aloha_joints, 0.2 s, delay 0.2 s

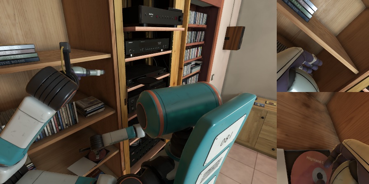R joints 70 -1 -87 74 30 -92 96, 564 113 8, 5 -2 -100, 93 -36 5, 10, tips 17 27 103, 18 69 105, 6 36 87, -9 31 78, -18 32 70. L joints 93 51 -10 130 -98 98 -49, 327 164 614, 42 -90 -14, -90 -43 7, 93, tips 15 10 122, 21 -103 119, 4 -105 123, -13 -106 119, -28 -102 98. Torso joints 680. Camera -184 314 740, 75 -54 -38, -59 -81 -1
[1.619, 0.892, -0.172, 2.265, -1.702, 1.713, -0.853, 1.00, 0.015, 0.010, 0.122, 0.021, -0.103, 0.119, 0.004, -0.105, 0.123, -0.013, -0.106, 0.119, -0.028, -0.102, 0.098, 1.218, -0.022, -1.525, 1.288, 0.522, -1.600, 1.683, 0.11, 0.017, 0.027, 0.103, 0.018, 0.069, 0.105, 0.006, 0.036, 0.087, -0.009, 0.031, 0.078, -0.018, 0.032, 0.070, 0.680]

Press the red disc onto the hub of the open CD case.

[1.615, 0.892, -0.173, 2.263, -1.705, 1.711, -0.857, 1.00, 0.015, 0.010, 0.122, 0.021, -0.103, 0.119, 0.004, -0.105, 0.123, -0.013, -0.106, 0.119, -0.028, -0.102, 0.098, 1.200, -0.029, -1.533, 1.266, 0.508, -1.580, 1.685, 0.14, 0.017, 0.025, 0.104, 0.017, 0.070, 0.105, 0.006, 0.036, 0.087, -0.009, 0.031, 0.078, -0.017, 0.033, 0.071, 0.680]
